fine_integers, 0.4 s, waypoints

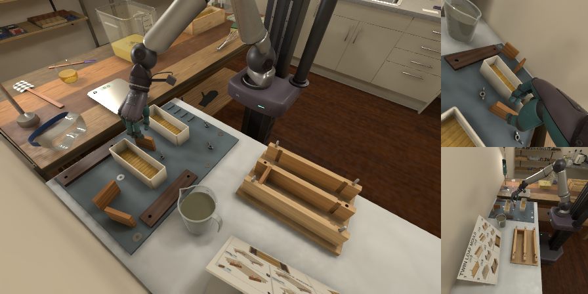R 573 -151 98, 0 0 -100, 96 29 0, 24, tips 15 27 125, 23 66 126, 7 66 125, -10 40 66, -22 39 59. Base. Camera 848 344 625, -55 -35 -76, -59 81 5
57340,-15072,9833,18675,25247,11,2357,1457,2742,12467,2340,6599,12575,656,6598,12516,-997,4020,6585,-2161,3861,5920,0,0,0

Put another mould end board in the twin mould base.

57573,-15674,8539,18785,25170,-5,2366,1472,2734,12466,2338,6605,12574,654,6658,12590,-1000,4034,6592,-2136,3860,5911,2,-1,0
